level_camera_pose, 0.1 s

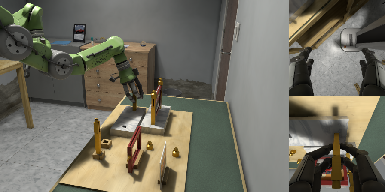R -27 447 1054, 39 91 -11, 22 2 98, 10, tips 19 -13 146, 18 13 146, -18 5 143, -18 -6 143. L -440 327 1058, 16 95 -25, -83 0 -56, 126, tips 18 74 147, 18 -74 147, -18 -74 147, -18 74 147. Base. Camera 549, 0 38 92, 100 -1 0
R493612514539591489522502598010t500500500i500500500m500500500r500500500 L390582514516595475417500444126t500500500i500500500m500500500r500500500 B500500500

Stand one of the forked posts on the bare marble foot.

R493612514539591489522502598012t500499500i500501500m500504501r500496501 L390582514517595475417500444126
